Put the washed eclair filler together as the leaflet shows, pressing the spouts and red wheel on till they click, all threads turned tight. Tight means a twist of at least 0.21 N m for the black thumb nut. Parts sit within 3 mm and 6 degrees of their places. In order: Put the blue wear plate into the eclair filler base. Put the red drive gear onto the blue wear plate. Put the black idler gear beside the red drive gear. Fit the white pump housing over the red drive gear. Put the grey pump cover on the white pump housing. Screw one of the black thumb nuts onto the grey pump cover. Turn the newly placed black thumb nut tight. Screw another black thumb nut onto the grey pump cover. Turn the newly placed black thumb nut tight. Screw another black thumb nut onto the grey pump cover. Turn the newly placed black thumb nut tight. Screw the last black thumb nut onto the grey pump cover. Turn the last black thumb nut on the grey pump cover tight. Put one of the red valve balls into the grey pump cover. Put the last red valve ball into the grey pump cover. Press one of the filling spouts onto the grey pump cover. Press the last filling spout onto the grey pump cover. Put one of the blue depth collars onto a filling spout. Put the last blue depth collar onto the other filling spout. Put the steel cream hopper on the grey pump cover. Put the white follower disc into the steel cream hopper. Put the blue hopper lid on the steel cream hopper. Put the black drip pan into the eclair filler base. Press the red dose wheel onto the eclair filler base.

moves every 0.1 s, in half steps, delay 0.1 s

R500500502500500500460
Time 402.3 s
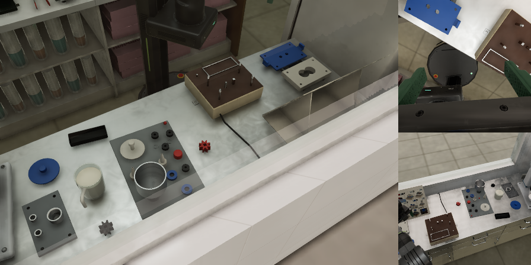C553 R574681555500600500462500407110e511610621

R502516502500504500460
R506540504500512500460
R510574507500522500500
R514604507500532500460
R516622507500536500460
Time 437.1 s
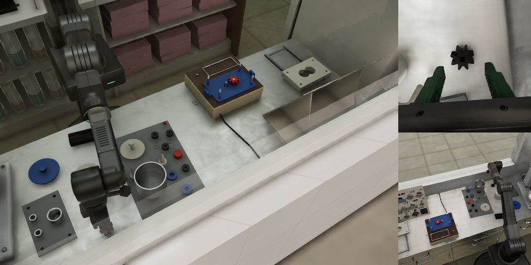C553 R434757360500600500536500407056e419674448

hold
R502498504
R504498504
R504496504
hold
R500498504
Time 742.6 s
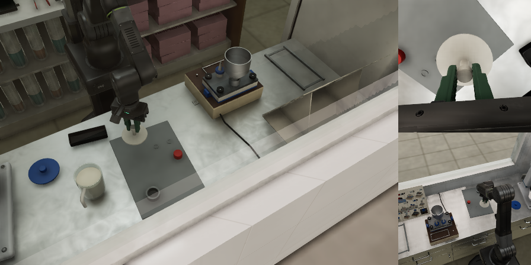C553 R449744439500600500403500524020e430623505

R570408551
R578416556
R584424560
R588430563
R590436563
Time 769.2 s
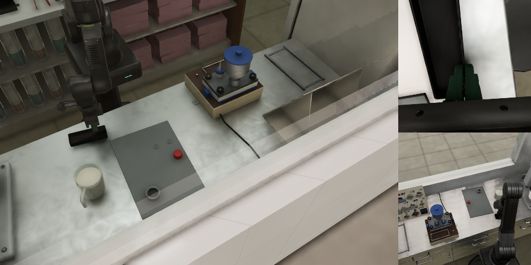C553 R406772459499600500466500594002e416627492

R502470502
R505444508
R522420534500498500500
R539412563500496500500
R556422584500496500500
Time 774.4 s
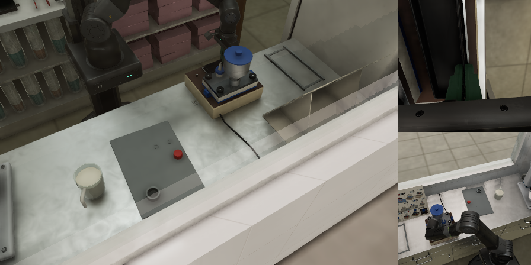C553 R533754544499600500448499585002e468630556

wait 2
R498500500500500500540
R498500500500500500540
R498500500500500500540
R498498500500500500540
R498498500500500498523
hold
R496490500500500500500
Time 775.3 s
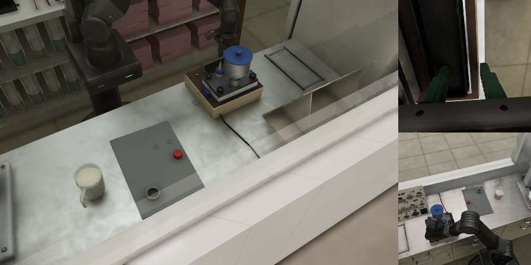C553 R533754544499600500448500585042e468630556

R498466500
R494438496
R479414484500496500500
R458408467500490500500
R430426441500482500500
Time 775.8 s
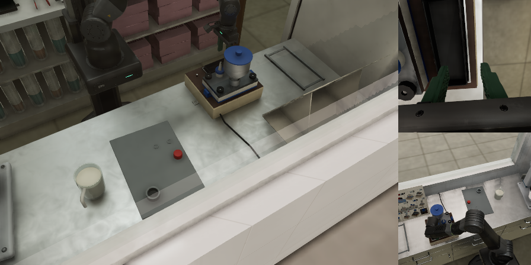C553 R531742543500600500447500585044e460625555

R412454417500476500500
R407478403500472502500
R409492397500470502500
R416504390498470500500
R422510384498472500500
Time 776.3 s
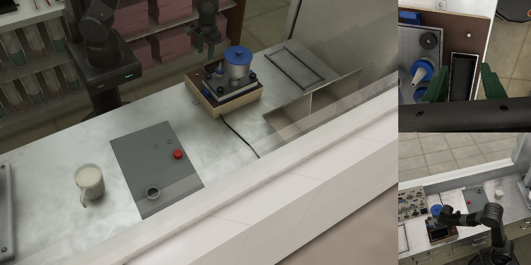C553 R509731521500600501429499570044e441615546

R433516379498472502500
R443522375500472502500
R453526370500472500500
R462528367498472500500
R470532365498474500500
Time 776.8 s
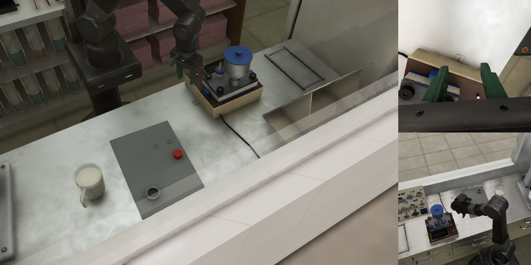C553 R492735488500600501413500549044e439616533

R478534366498474502500
R486536367498474502500
R492540367498476500500
R496546369498478500500
R499548380498480500500
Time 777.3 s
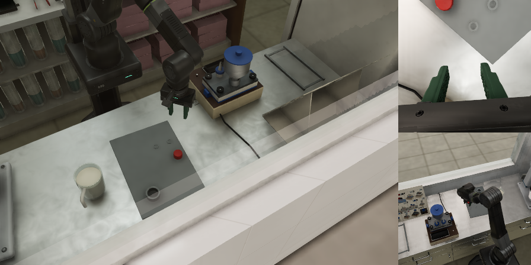C553 R487743456500600501404500529044e447626511

R501548408498484500500
R500542442498490500500
R500524474
R500508494498498498500
R500500500
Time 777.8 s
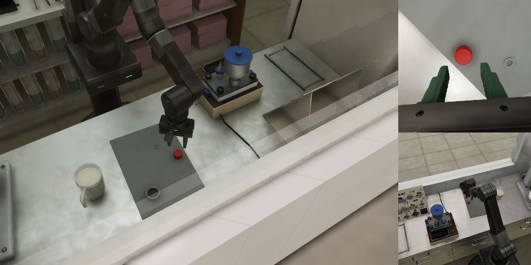C553 R487755431500600500401500515044e452639495

hold
R500506500
R502522502
R502540502500500502500
R500554502
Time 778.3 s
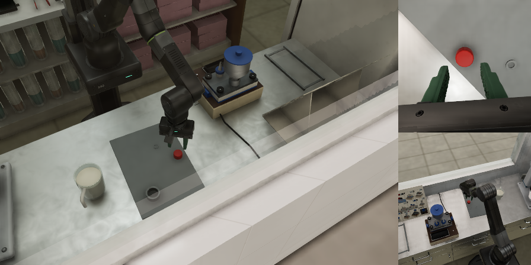C553 R487757431500600500401501515044e453640494

R500558500
R498546502
R498530502
hold
hold
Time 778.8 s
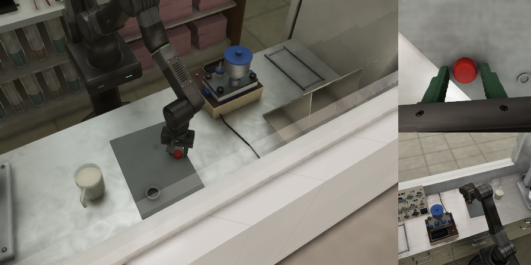C553 R488770431499600500401499515044e457647490

hold
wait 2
R500500500500500500460
R500500502500500500460
R498498502500500500460
hold
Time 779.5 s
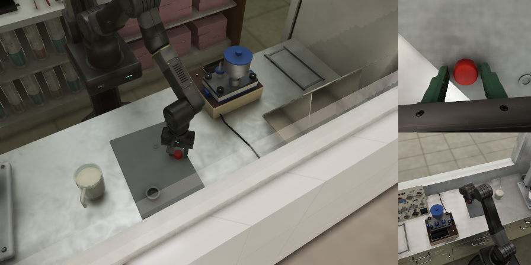C553 R488771431499600500401499515044e458647490

R498498500500500500462
hold
hold
R498482502
R498458504
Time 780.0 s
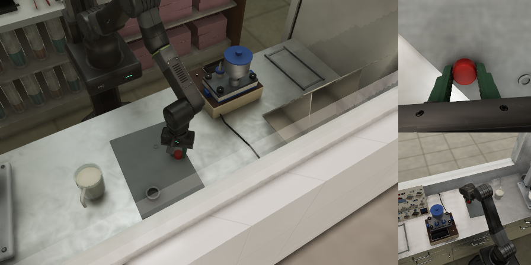C553 R488771431499600500401499515032e457647490

R494438528
R488430559
R481436589
R478448609
R479460621
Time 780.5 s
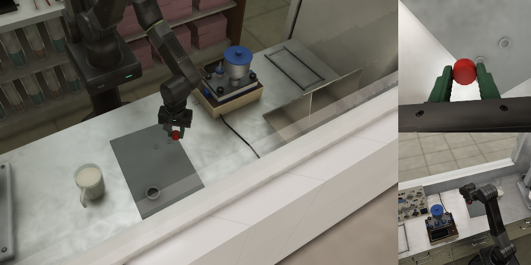C553 R485755445500600499401500515032e451634501

R483468625
R489476626
R495478626
R505482627
R517484628
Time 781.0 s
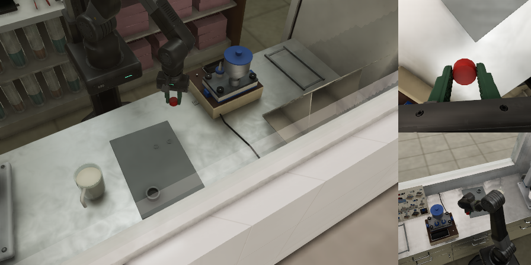C553 R482747479499600499401500515032e443620523

R533488625
R545492620
R562498609
R575504598
R571512577
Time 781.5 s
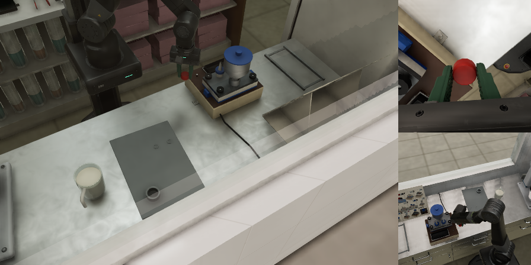C553 R494745511499600499401499515032e442616540

R556520552
R534518527
R513508509
R502500502
R498498500500500498500
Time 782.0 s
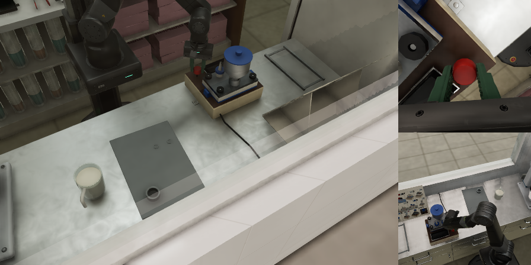C553 R504749521499600500401499515032e450619545

hold
hold
R498502500
R498508500
R496510500
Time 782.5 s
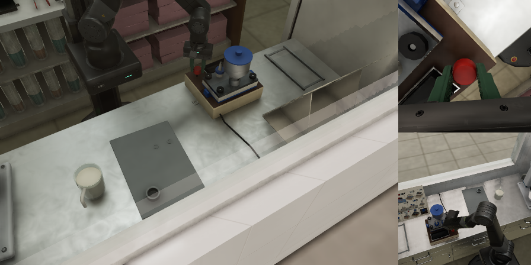C553 R504749521500600500401500515032e450619545

R496510500
R498510500
R498510500
R498510500
R496510500
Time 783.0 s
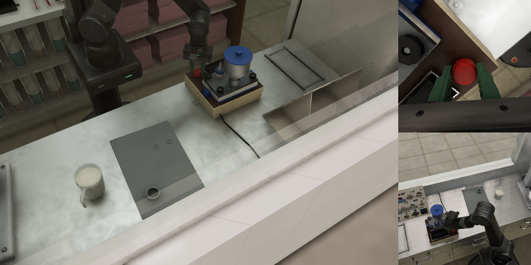C553 R504752521500600500401500515032e452621545

R498512500
R498516500
R498512500
R498510500
R498512500
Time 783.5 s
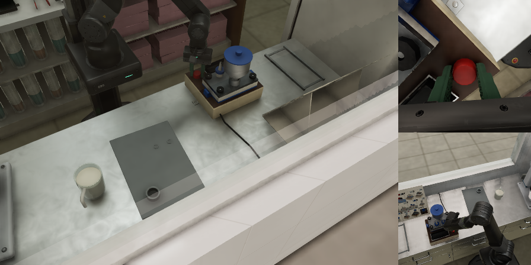C553 R504755521500600500401500515032e454622544

R498514500
hold
hold
R498504500
R498496500
hold
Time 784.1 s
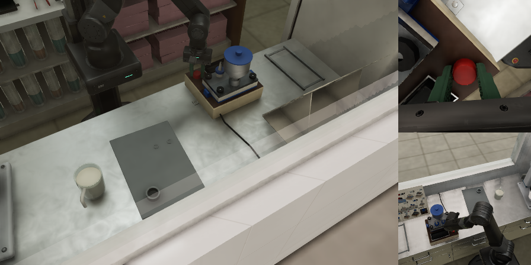C553 R504755521500600500401500515032e455622544

hold
hold
hold
R498496500500500500528
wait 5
R498496500
hold
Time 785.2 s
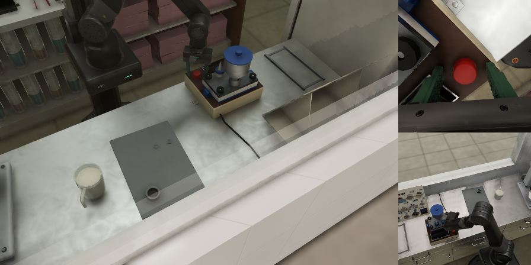C553 R504755521500600500401500515060e454622544

R498486500
R496462500
R496432502
R494404506
R489388517
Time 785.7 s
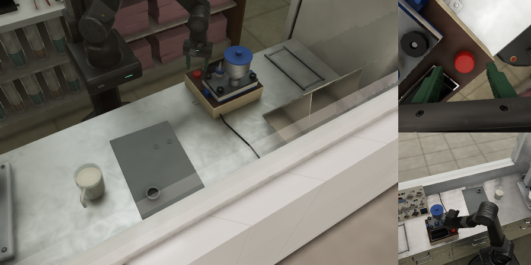C553 R504744521500600500401500515060e448618545

R480384529
R477400534
R478424532
R484454523
R491480509
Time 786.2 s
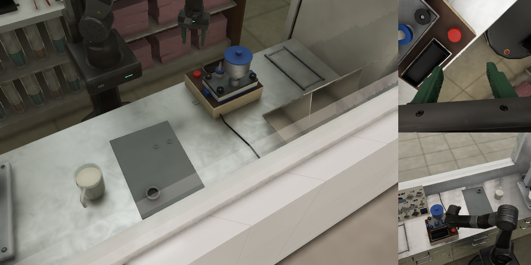C553 R499718529500600499401501514060e425610550

R498496502
hold
hold
hold
hold
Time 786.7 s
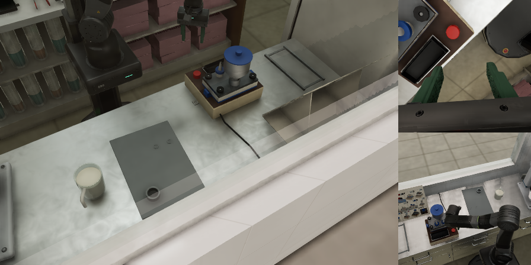C553 R499717529500600500401500515060e423610550

hold
hold
hold
hold
hold
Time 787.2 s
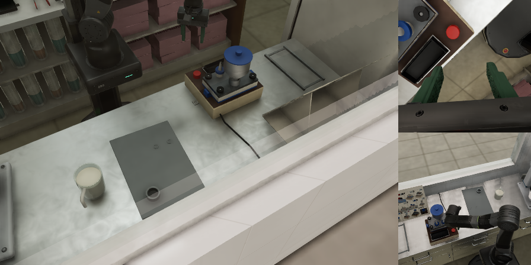C553 R499717529500600500401500515060e423610550

done
